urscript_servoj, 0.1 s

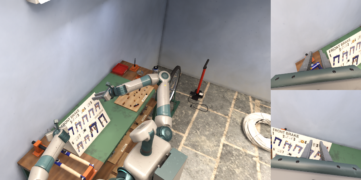R joints 131 53 -112 125 -115 55 68, 664 -208 319, 79 25 -56, 30 -96 0, 32. L joints 131 53 -113 125 -115 55 68, 663 199 320, 79 -24 -56, -29 -96 0, 32. Torso joints 646. Base. Camera -312 719 1568, 41 -63 -66, -80 -59 6
servoj([2.2786, 0.9302, -1.9561, 2.1865, -2.0069, 0.9557, 1.1833]) # right
rq_move(192) # right
servoj([2.2853, 0.9231, -1.9645, 2.1860, -2.0035, 0.9560, 1.1913]) # left
rq_move(191) # left
set_torso([0.646])
set_base([0.000, 0.000, 0.0000])

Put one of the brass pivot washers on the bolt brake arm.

servoj([2.2811, 0.9219, -1.9538, 2.1895, -2.0078, 0.9618, 1.1910]) # right
servoj([2.2872, 0.9339, -1.9656, 2.1897, -2.0034, 0.9537, 1.1872]) # left
set_base([0.007, -0.036, -0.0510])
